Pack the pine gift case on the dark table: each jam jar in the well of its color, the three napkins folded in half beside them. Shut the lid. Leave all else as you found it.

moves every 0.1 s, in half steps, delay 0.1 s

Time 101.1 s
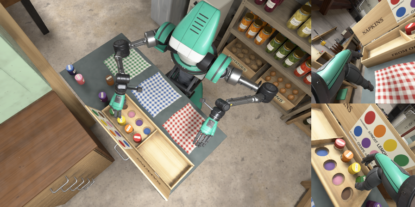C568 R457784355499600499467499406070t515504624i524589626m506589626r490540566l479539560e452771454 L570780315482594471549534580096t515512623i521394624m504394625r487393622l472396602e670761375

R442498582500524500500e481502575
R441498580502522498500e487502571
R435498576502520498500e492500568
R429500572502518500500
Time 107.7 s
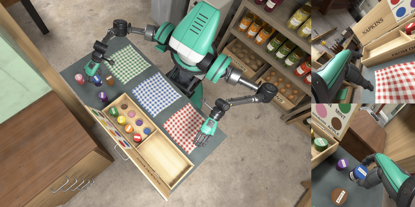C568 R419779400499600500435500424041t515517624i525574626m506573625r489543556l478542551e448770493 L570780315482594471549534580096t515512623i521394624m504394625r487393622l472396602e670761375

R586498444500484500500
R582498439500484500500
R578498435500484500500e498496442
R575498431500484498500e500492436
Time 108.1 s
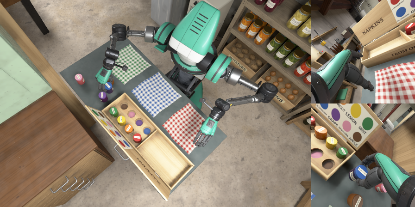C568 R438779388499600500444500417041t515517624i525574626m506573625r489543556l478542551e447771483 L570780315482594471549534580096t515512623i521394624m504394625r487393622l472396602e670761375

R573498429500484498500
R571496428500484500500
R571496428500482500500
R573498429498482500500
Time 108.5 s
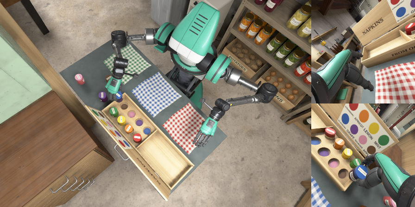C568 R453779373500600501454500411041t515517624i525574626m506573625r489543556l478542551e448769468 L570780315482594471549534580096t515512623i521394624m504394625r487393622l472396602e670762375

R573500427498482500500
R571498427498484500500
R573498429500484500500e531486432
R573498429500482500500e534484434
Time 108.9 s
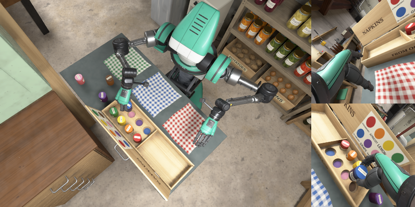C568 R469779357500600500466500406041t515517624i525574626m506573625r489543556l478542551e453769452 L570780315482594471549534580096t515512623i521394624m504394625r487393622l472396602e670762375

R573498429498482500500
R571500428498484500500
R571498428498484500500
R566512434498484500500
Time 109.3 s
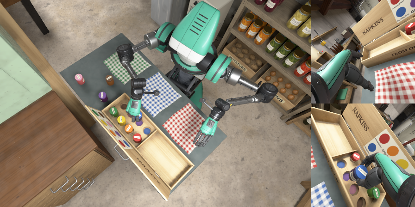C568 R483779344500600501477501403041t515517624i525574626m506573625r489543556l478542551e462766438 L570780315482594471549534580096t515512623i521394624m504394625r487393622l472396602e670761375

R558532444498486502500
R537550462500492502500
R515558485500496500500e502524498
R500550498e491522509
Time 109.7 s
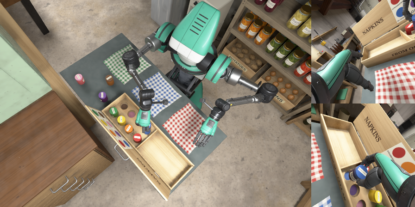C568 R496785330499600501488501401041t515517624i525574626m506573625r489543556l478542551e470767427 L570780315482594471549534580096t515512623i521394624m504394625r487393622l472396602e670761375

R498534502
R500516502
hold
hold
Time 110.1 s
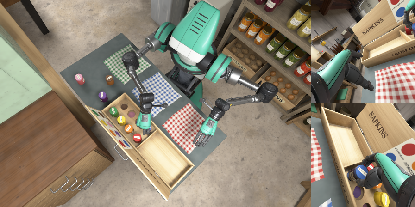C568 R497794329500600500489500401041t515517624i525574626m506573625r489543556l478542551e469771429 L570780315482594471549534580096t515512623i521394624m504394625r487393622l472396602e670761375

hold
hold
R500502500
R500506498
R500510500
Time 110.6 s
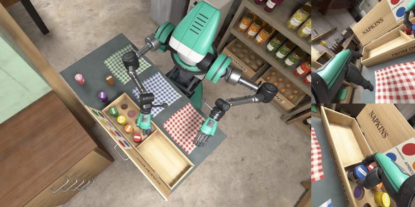C568 R496794329500600500489500401041t515517624i525574626m506573625r489543556l478542551e469771429 L570780315482594471549534580096t515512623i521394624m504394625r487393622l472396602e670761375

R502510500
R502510502
R502510502
R500510500
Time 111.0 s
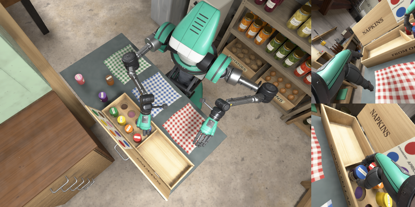C568 R497796329500600500489500401041t515517624i525574626m506573625r489543556l478542551e469772429 L570780315482594471549534580096t515512623i521394624m504394625r487393622l472396602e670761375

R500510500t503521496i498489498
R500510500
R500508502
R500508502
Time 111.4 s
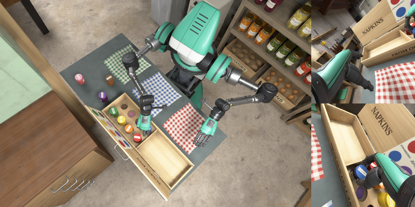C568 R497799329500600500489500401041t516517624i524574626m506573625r489543556l478542551e469774429 L570780315482594471549534580096t515512623i521394624m504394625r487393622l472396602e670761375

R500508500
R500506500
R500504500
R500504502
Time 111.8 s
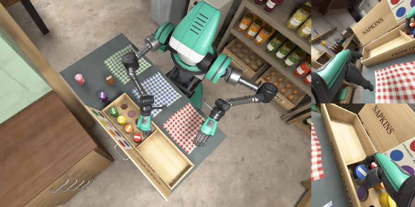C568 R497801329500600500489500401041t516517624i524574626m506573625r489543556l478542551e469775429 L570780315482594471549534580096t515512623i521394624m504394625r487393622l472396602e670761375

R500504502t501522496
R500504500
R500506500
R500498500t500521496
hold
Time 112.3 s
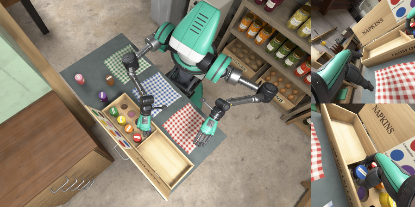C568 R497802329500600500489500401041t516517624i524574626m506572625r489543556l478542551e468775430 L570780315482594471549534580096t515512623i521394624m504394625r487393622l472396602e670761375

hold
hold
hold
hold
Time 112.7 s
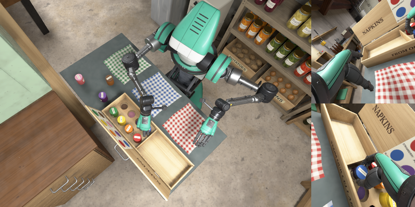C568 R497801329500600500489500401041t514517624i524574626m506573625r489543556l478542551e469775429 L570780315482594471549534580096t515512623i521394624m504394625r487393622l472396602e670761375

R500500500t501513498i499494499m500494498
Rt500502500i500499500m500499500
Rt500499500i500501500m500501500
Rt500499500i500502500m500502500
Rt500499500i500502500m500502500
Rt500498500i500503500m500503500
Rt500497500i500503500m500503500
hold
Rt501500500i500502500m500503500r500499502l500499502
R502500504t501502500i500501500m500502500r500499504l500499503
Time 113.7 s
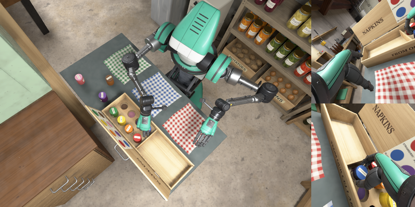C568 R497802329500600500489500401050t514512625i524578626m506577626r489543556l478542551e469775429 L570780315482594471549534580096t515512623i521394624m504394625r487393622l472396602e670761375

Rt501503500r501497505l501498505
Rr500499506l501499503
R500498502r500500504l501498504
R500496502t500501500r500500504
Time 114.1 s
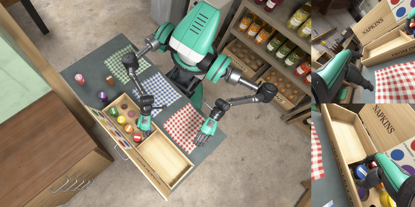C568 R497802330500600500489500401050t515514625i524579626m506579626r490540561l478540556e468775430 L570780315482594471549534580096t515512623i521394624m504394625r487393622l472396602e670761375

R500490500r500500502l501499503
R500482500r500500502l500500502
R500474500
R500466500r500500501l500500501
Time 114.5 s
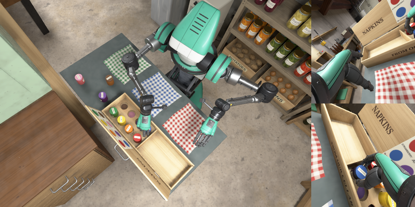C568 R497800330500600500489500401049t515514625i524579626m506579626r490540565l479539559e468775430 L570780315482594471549534580096t515512623i521394624m504394625r487393622l472396602e670761375

R500466502
R502480502
R502494500
hold
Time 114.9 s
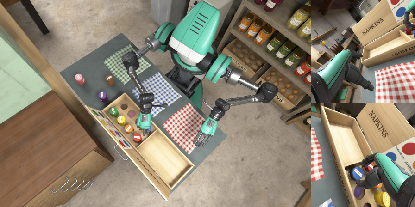C568 R497794330500600500489500401049t515514625i524579626m506579626r490540566l478539560e469772429 L570780315482594471549534580096t515512623i521394624m504394625r487393622l472396602e670761375

hold
R500488504t500496500i500504500m500504500
R499476510t500490500i500510500m500510500
R493462518500502500500
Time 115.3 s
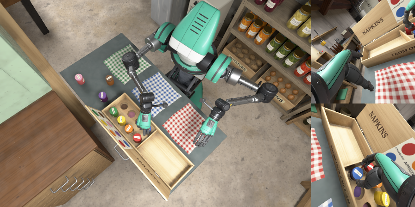C568 R497793330500600500489500401053t515513625i524581626m506581626r490540566l478539560e469772429 L570780315482594471549534580096t515512623i521394624m504394625r487393622l472396602e670761375

R484456527500504500500
R457466541500508500500
R432484554500512500500e457498551
R420496559500516500500e454502561
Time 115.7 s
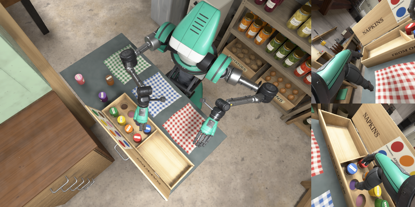C568 R490785337500600500485500401069t515505625i524589626m506589626r490540566l478539560e466769432 L570780315482594471549534580096t515512623i521394624m504394625r487393622l472396602e670761375

R420498557500516500500
R422500557500516500500
R422500557500516500500
R420500557502516500500
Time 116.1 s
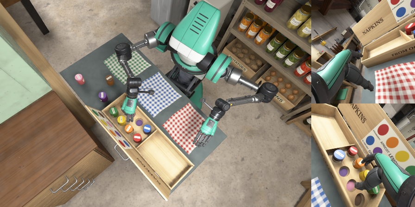C568 R473785349500600499473499404069t515504625i524589626m506589626r490540566l478539560e457771445 L570780315482594471549534580096t515512623i521394624m504394625r487393622l472396602e670761375

R418500557502514500500
R420500557500514500500e478500561
R420498557500516500500e480498561
R420498557500516500500e484500557
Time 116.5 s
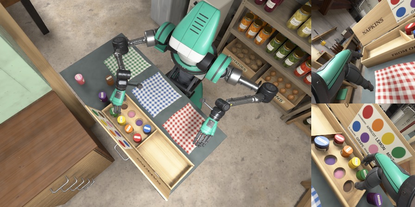C568 R456785361500600499462499407069t515504625i524589626m506589626r490540566l478539560e451772458 L570780315482594471549534580096t515512623i521394624m504394625r487393622l472396602e670761375

R420500557500516500500e488502555
R422498557500516500500e490500553
R422500559502514500500e493498552
R420502557502514500500
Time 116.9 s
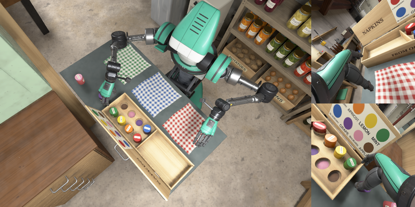C568 R441785371500600499453499412069t515504625i524589626m506589626r490540566l478539560e448772471 L570780315482594471549534580096t515512623i521394624m504394625r487393622l472396602e670761375

R424508553500514500500
R443538542500512500500
R464566528500508500500
R483574511
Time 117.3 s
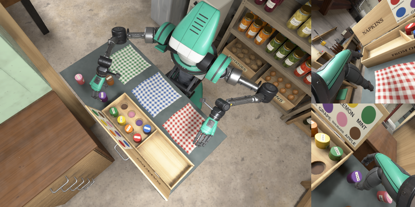C568 R425791383500600500444500417069t515504625i524589626m506589626r490540566l478539560e447773481 L570780315482594471549534580096t515512623i521394624m504394625r487393622l472396602e670761375

R494562502
R500542500
R502524502
R500510500
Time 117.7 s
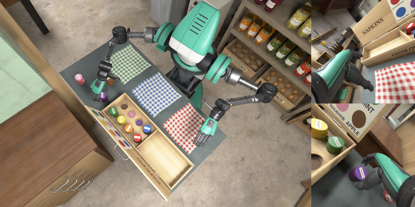C568 R424803384500600500443500418069t515504625i524589626m506589626r490540566l478539560e448778485 L570780315482594471549534580096t515512623i521394624m504394625r487393622l472396602e670761375

R500502500
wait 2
Rt500503500i500498500m500497500
Rt500508500i500492500m500492500
R500500500t500512500i500489500m500488500
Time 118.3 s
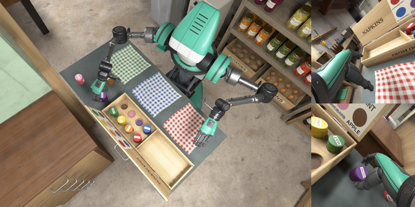C568 R424803384500600500443500418069t515505625i524589626m506589626r490540566l478539560e448778485 L570780315482594471549534580096t515512623i521394624m504394625r487393622l472396602e670761375

Rt500511500i500489500m500488500
Rt500510500i500488500m500488500
Rt500501500i500494500m500494500
Rt500497500i500494500m500500499
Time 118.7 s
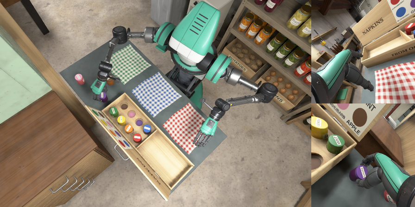C568 R424803384500600500443500418046t515515625i524577626m506576626r490540566l478539560e448778485 L570780315482594471549534580096t515512623i521394624m504394625r487393622l472396602e670761375

Rt500507499i499497499m500496498r500500499l500500499
Rt501516498i499495499m500493498r500500497l501500497
Rt502523495i499493498m500490497
Rt502521496i499492498r500500497
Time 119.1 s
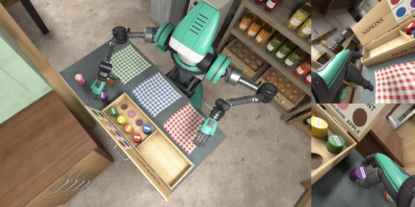C568 R424803384500600500443500418044t515515625i524573626m506574625r490540565l478539559e448778485 L570780315482594471549534580096t515512623i521394624m504394625r487393622l472396602e670761375

Rt501522496i499489498m499488497r500500497l501501497
Rt501521496
Rr500500497
Rm500489497r500500497l500500498
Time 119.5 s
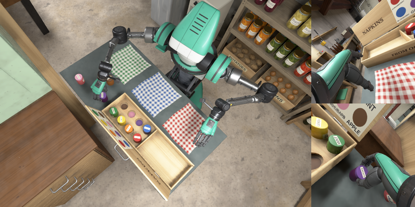C568 R424803384500600500443500418041t515517624i524573625m506573625r490540561l479540555e448778485 L570780315482594471549534580096t515512623i521394624m504394625r487393622l472396602e670761375

R500496500
R500488500r500501497l500500498
R500472500
R502452502
